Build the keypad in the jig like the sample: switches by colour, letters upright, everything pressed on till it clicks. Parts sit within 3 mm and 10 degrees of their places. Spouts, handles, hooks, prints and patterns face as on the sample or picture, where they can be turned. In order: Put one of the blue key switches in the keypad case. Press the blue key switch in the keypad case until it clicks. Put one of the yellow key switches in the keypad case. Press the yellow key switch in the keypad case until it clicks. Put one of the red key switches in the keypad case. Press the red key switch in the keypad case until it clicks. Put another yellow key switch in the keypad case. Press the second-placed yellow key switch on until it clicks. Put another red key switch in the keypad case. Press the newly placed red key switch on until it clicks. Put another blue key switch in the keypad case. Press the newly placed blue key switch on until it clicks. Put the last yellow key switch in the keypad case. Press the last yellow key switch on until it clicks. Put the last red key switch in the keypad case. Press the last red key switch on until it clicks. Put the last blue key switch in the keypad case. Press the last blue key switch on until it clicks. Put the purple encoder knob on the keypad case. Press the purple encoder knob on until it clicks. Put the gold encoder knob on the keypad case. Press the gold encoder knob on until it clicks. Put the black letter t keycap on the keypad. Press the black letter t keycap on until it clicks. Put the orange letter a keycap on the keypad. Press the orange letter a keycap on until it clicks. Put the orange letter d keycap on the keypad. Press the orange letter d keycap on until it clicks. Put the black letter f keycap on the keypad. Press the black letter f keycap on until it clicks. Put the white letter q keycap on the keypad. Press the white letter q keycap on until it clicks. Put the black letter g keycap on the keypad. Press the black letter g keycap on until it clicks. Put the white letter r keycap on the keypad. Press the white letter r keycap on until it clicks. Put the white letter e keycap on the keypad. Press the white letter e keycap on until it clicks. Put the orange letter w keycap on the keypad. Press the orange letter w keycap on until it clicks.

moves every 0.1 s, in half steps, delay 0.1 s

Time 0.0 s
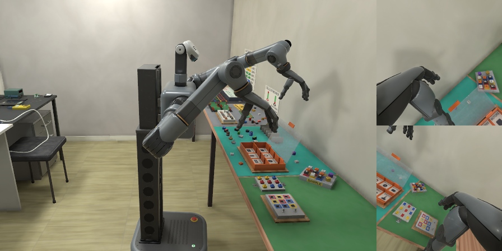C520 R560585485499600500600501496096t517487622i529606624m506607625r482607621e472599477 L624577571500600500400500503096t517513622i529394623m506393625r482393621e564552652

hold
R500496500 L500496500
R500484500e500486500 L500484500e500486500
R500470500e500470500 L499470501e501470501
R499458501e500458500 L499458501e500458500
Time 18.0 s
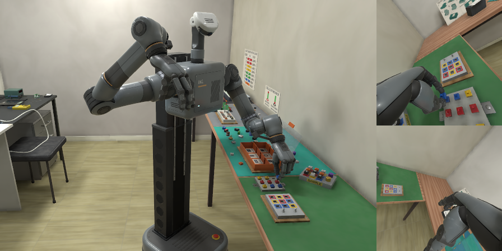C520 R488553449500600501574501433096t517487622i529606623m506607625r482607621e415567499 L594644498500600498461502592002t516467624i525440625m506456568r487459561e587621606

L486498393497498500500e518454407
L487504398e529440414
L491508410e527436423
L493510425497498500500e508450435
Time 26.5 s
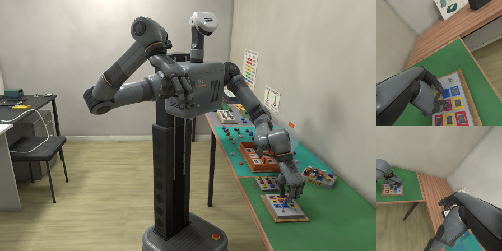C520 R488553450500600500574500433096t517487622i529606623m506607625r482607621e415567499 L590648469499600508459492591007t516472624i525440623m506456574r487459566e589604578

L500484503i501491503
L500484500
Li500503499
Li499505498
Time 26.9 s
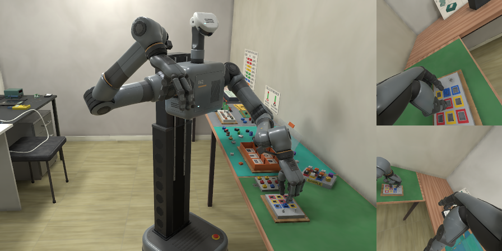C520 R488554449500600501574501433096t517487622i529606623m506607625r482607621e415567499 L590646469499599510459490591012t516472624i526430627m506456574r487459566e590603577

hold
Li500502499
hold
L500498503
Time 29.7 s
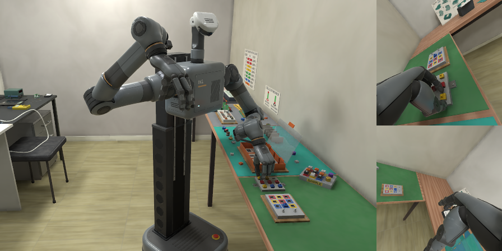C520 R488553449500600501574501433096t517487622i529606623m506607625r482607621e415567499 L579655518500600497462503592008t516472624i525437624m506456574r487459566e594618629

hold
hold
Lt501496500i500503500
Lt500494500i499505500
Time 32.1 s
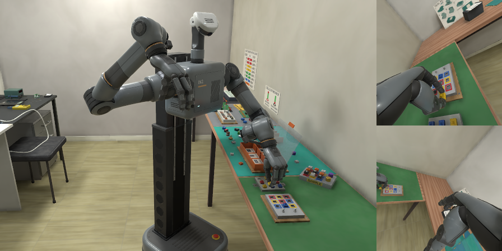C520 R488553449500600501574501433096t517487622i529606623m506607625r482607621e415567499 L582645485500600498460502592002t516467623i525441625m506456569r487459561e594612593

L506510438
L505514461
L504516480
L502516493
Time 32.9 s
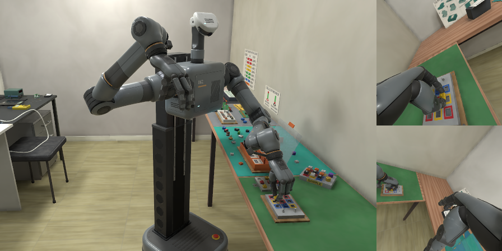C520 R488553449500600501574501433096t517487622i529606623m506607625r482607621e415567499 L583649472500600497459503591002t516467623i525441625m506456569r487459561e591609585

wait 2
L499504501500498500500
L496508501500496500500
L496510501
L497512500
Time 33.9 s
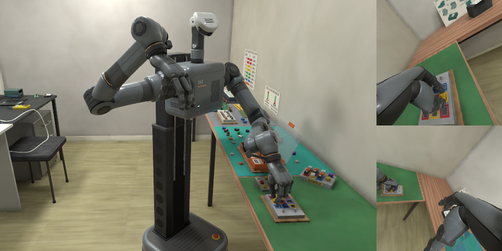C520 R488553450500600501574501433096t517487622i529606623m506607625r482607621e415567499 L583652472500600497458503590002t516467623i525441625m506456569r487459561e589610585

hold
hold
L501506501
hold
hold
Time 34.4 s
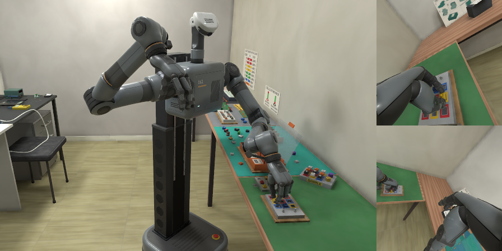C520 R488553450500600501574501433096t517487622i529606623m506607625r482607621e415567499 L583652472500600497458503591002t516466623i525440625m506456569r487459561e589610585

L501502501t501497500i500503499m500500499
L501500501t500501500i500501500m500500499
Li500499500m500500501
L500500500t500502500i500498500m500500501
Lt500502500i500498500
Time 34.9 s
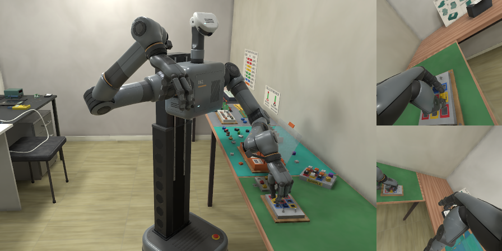C520 R488554449500600501574501433096t517487622i529606623m506607625r482607621e415567499 L583651472500600497458503590003t516468623i525440625m506456569r487459561e589610585

Lt500503500i500497500
L501500499501500501500t500504500
hold
L500498500503500500500
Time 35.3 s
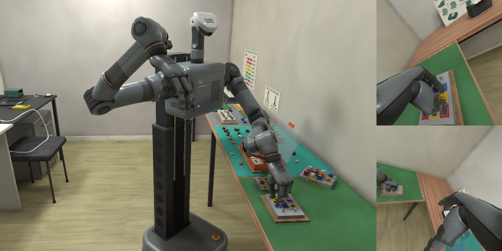C520 R488553449500600501574501433096t517487622i529606623m506607625r482607621e415567499 L583652472500600498457502590008t516471623i525436625m506456569r487459561e589610585

L500492500504500499500
L500478500506500500500t500499500i500499500m500500501r500500501
L499466501510500502500t501499500m500500503r500500503
L497472514513500502500i500500499m500500504r500500504
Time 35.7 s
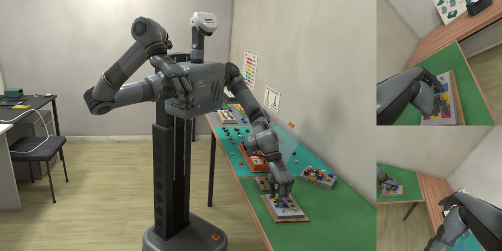C520 R488553449500600501574501433096t517487622i529606623m506607625r482607621e415567499 L583649472500600501457499590009t516472623i525436625m506456570r487459561e590609584

L495488527513500502500t501500500m500500504r500500504e520486504
L498506521510500502500e521484505
L501518507506500500500e511488498
L500524500503500500500r500500501e503496497
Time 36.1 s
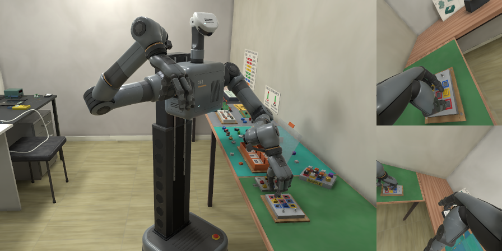C520 R488553450500600501574501433096t517487622i529606623m506607625r482607621e415567499 L582647477499600510457491590009t517471623i525436624m506456574r487460566e593605583

L500526500
L500532503i500498501
L498536504i500497502
L498536507i500495503
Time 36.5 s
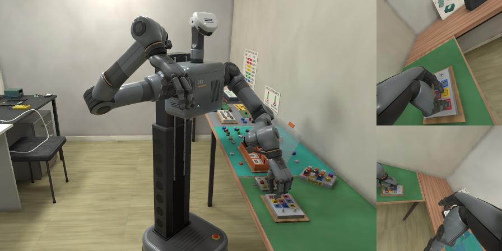C520 R488553450500600501574500433096t517487622i529606623m506607625r482607621e415567499 L582649476499600508457492590007t517471623i525440623m506456574r487460567e593605583

L497534508i500493503
L497522508i501492503
L498506507i501491503
L498494504i501491503
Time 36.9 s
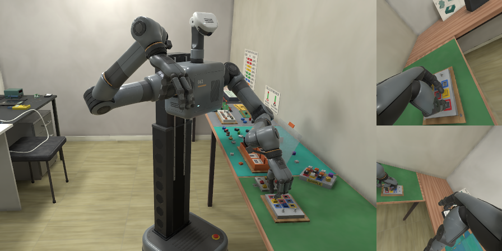C520 R488553450500600500574500433096t517487622i529606623m506607625r482607621e415567499 L582648476499600508457493590007t517471623i525439624m506456574r487460567e593605583

L500484503
L500484500
L500492500i500503499
Li500505499
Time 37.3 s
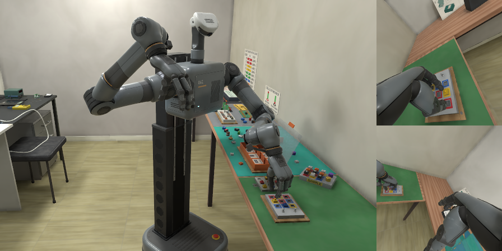C520 R488554449500600501574501433096t517487622i529606623m506607625r482607621e415567499 L582646476499599510457490590011t517471623i525431626m506456574r487460567e594605582

hold
Li500502499
hold
L498498504
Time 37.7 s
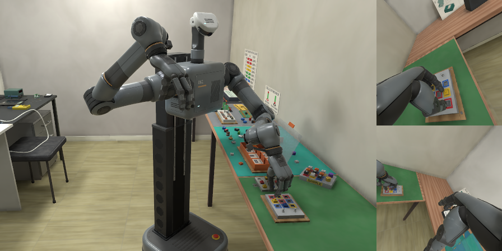C520 R488553449500600501574501433096t517487622i529606623m506607625r482607621e415567499 L582646476499599510457490590009t517471623i525436625m506456574r487460567e594605582

L500496511
L500496527497500500500
L498494548494502500500
L496498569494504500500
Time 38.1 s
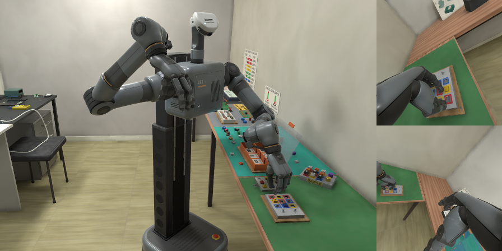C520 R488554449500600501574501433096t517487622i529606623m506607625r482607621e415567499 L582645481499600509458491590009t517471623i525436625m506456574r487460567e595606585

L495502586493504498500
L493508590493504498500e520520593
L493512587493504498500e516514591
L495514572494504500500
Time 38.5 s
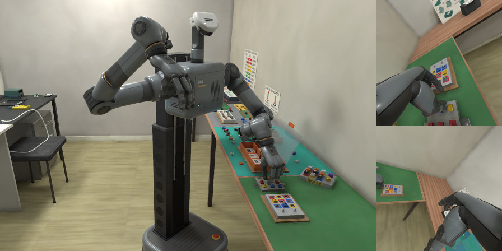C520 R488553450500600501574501433096t517487622i529606623m506607625r482607621e415567499 L581646499500600503460497592009t517471623i525436625m506456574r487460567e599611603

L496518555496502501500
L499520534
L499524517500502500500
L498524507
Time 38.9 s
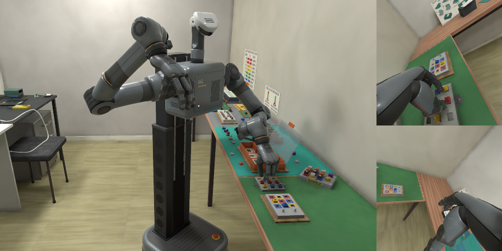C520 R488553450500600501574501433096t517487622i529606623m506607625r482607621e415567499 L580650509500600500462500592009t517471623i525436625m506456574r487460567e600613617

L500522500
L500518500
L500514500
L500508500
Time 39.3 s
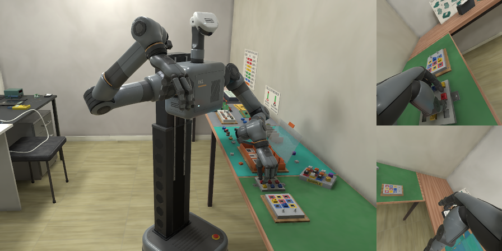C520 R488553449500600501574501433096t517487622i529606623m506607625r482607621e415567499 L580654509500600500462500593009t517471623i525436625m506456574r487460567e599614619

hold
hold
Li500499501
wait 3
Li500498500
hold
hold
L499502499501498499500i500498501
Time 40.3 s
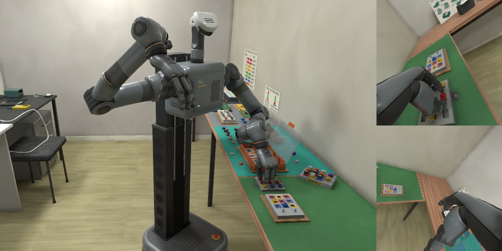C520 R488553450500600501574501433096t517487622i529606623m506607625r482607621e415567499 L580654509500600500462500593008t517471623i525437625m506456574r487460567e599615619

Li500498501
Li500497501
hold
hold
Lt500496500i499505500
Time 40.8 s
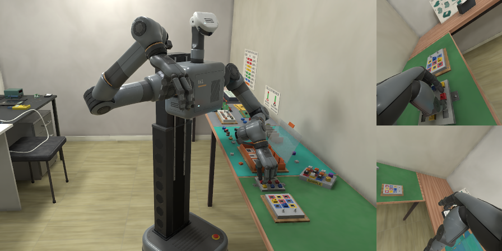C520 R488553450500600501574501433096t517487622i529606623m506607625r482607621e415567499 L580654509500600500461500592008t517471623i525437625m506456574r487460567e598615618

hold
Lt500496500i499506500
Lt500501500i499507499
L501504501t501498500i500503499
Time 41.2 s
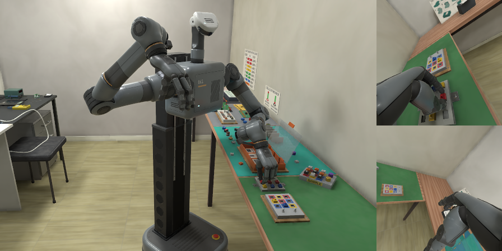C520 R488553449500600501574501433096t517487622i529606623m506607625r482607621e415567499 L580654509500600500462500592004t516469624i525441626m506456574r487460567e598615618

Lt501495499i500505498m500500498r500500498
Lt501493498i500503498m500500497r500500497
Li500505499
L500498500t501494499m500500497r500500497
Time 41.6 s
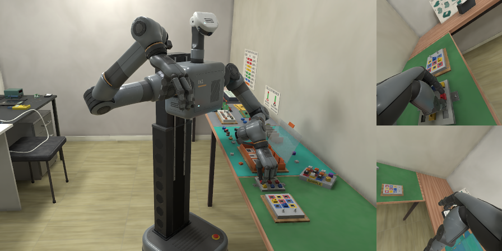C520 R488553450500600501574501433096t517487622i529606623m506607625r482607621e415567499 L580654509500600500462500592003t516469623i524442625m506456572r487460564e598615618

L500490500m500500497r500500497
L500478497
L502464493
L502462479499500501500
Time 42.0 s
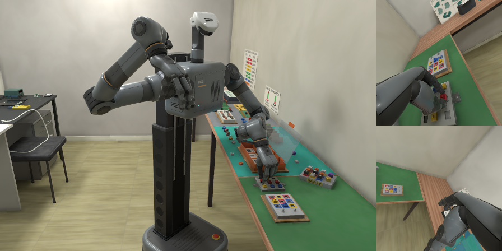C520 R488553449500600501574501433096t517487622i529606623m506607625r482607621e415567499 L580650509500600500462500592003t516468624i524442626m506456569r487460561e599614617

L506468456
L509480432497498500500
L508488411494498500500e495486423
L507496407494498500500e491484422
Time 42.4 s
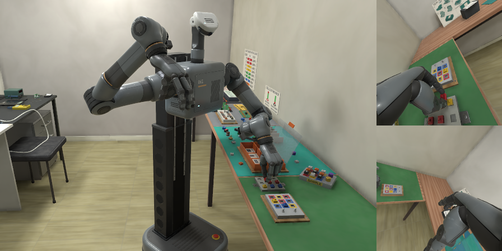C520 R488553449500600501574501433096t517487622i529606623m506607625r482607621e415567499 L581645495500600498461502592003t516468624i524442626m506456569r487460561e599612604

L508502417e486484431
L507508437497498500500e485490448
L505514461e489496470
L502516482497500500500
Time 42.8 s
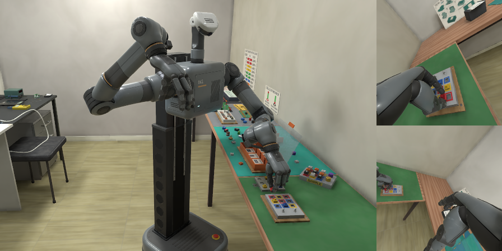C520 R488554449500600501574501433096t517487622i529606623m506607625r482607621e415567499 L583646481500600497460503591003t516468624i524442626m506456569r487460561e597609594

L500512494497500500500
L500510500
hold
hold
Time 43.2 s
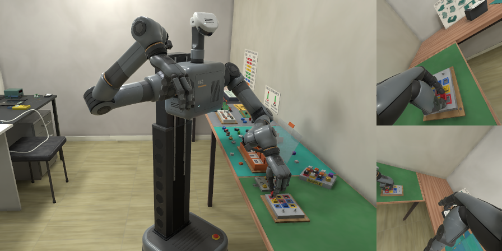C520 R488553449500600501574501433096t517487622i529606623m506607625r482607621e415567499 L583649480500600496460504591003t516468624i524442626m506456569r487460561e595610592

hold
L500502500
L500506500
L499512501
L497514500499498501500
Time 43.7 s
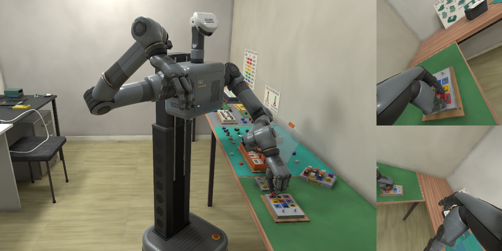C520 R488553449500600501574501433096t517487622i529606623m506607625r482607621e415567499 L583650479500600496460504591003t516468624i524442626m506456569r487460561e595610592

L499512499
L500508500500500500500
hold
hold
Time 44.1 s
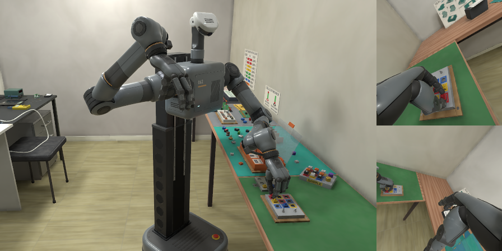C520 R488553449500600501574501433096t517487622i529606623m506607625r482607621e415567499 L582651479500600495459504591002t516468624i524442626m506456569r487460561e594611593

hold
L500500500t501497499i500503499
L500498500t501500500i500501500
Lt500501500i500499500
Lt500502500i500498500
L501498501t500502500i500497500
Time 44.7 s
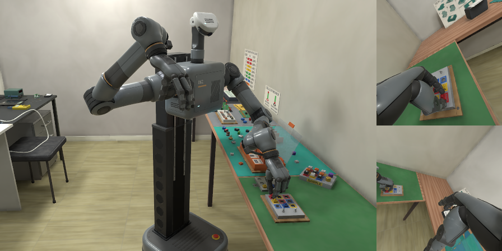C520 R488554449500600501574501433096t517487622i529606623m506607625r482607621e415567499 L582651479500600496459504591004t516469624i524442626m506456569r487460561e594611592

Lt500503500i500496500
L500500503503500500500t500503500i501493500m500500502r500500502
Lt500501500i500493499m500500504r500500504
L500498500503500500500t501499500m500500505r500500504
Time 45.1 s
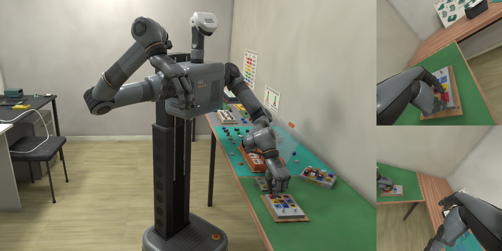C520 R488553449500600501574501433096t517487622i529606623m506607625r482607621e415567499 L582651480500600496459503591008t516472624i525439625m506456569r487460562e595611592

L500494500503500500500r500500503
L500482500507500502500i500497500m500500502r500500502
L499472501513500502500i500499501
L497476514514500501500i500502501
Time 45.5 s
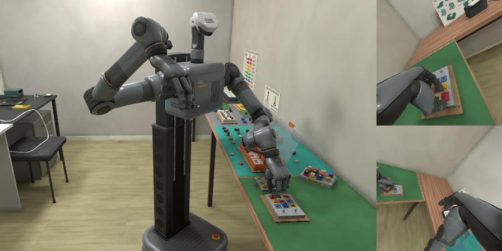C520 R488553449500600501574501433096t517487622i529606623m506607625r482607621e415567499 L582649480499600499459500591010t517472624i525433624m506456574r487460566e595610591

L495490524513500499500
L496506520511500500500i500503500
L498516507
L500522500503500500500
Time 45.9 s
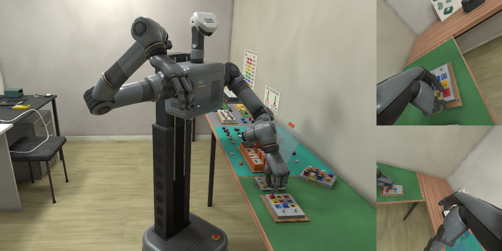C520 R488553449500600501574501433096t517487622i529606623m506607625r482607621e415567499 L582647484499600509459491591009t517472624i525435625m506456574r487460566e596608590

L500528500503500500500
L500534503
L500538506i500496501
L498540507
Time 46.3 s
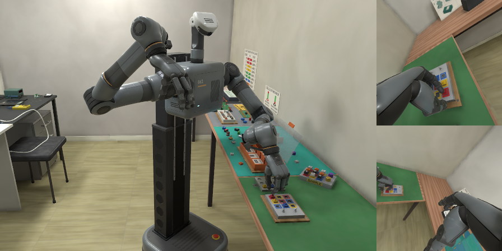C520 R488553450500600500574500433096t517487622i529606623m506607625r482607621e415567499 L582648483499600508459493591007t517472624i525440624m506456574r487460566e595608589

L498536507i501493502
L497522508i501492503
L497508508i501491503e506494500
L500494506i501491503
